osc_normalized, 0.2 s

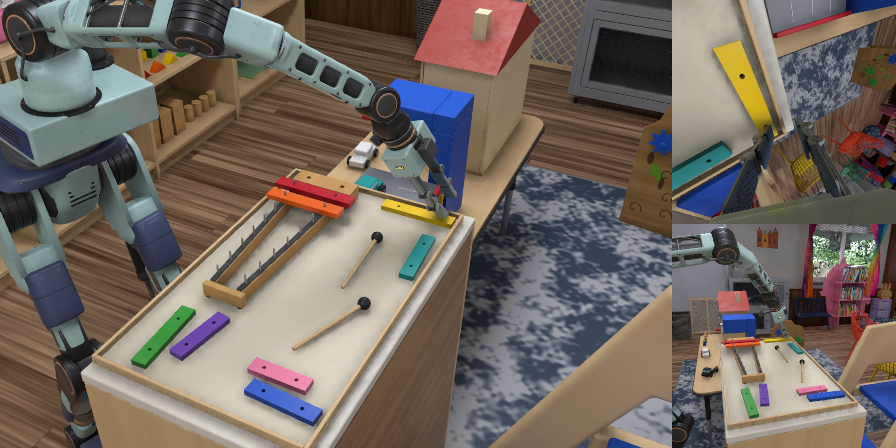R 596 484 50, 29 45 -85, -28 88 37, 40. Camera 1306 -585 888, -56 59 -58, 73 69 0

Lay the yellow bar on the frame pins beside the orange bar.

[0.008, -0.040, 0.003, 0.000, 0.000, 0.000, 0.42]
